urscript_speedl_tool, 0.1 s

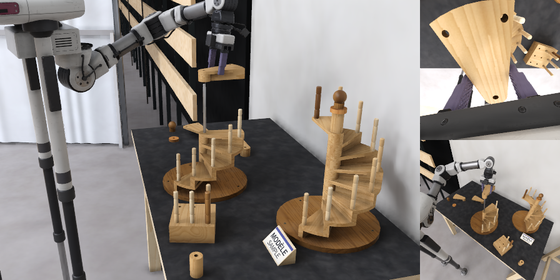R 19 329 1512, -13 99 -8, 47 0 -88, 60. Base. Camera 746, 0 36 93, 100 0 0

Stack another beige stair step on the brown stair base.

speedl(in_tool([0.010, 0.002, 0.052, 0.00, 0.00, 0.00]), a=5)
rq_move(137)
set_base([0.000, 0.000, 0.00])
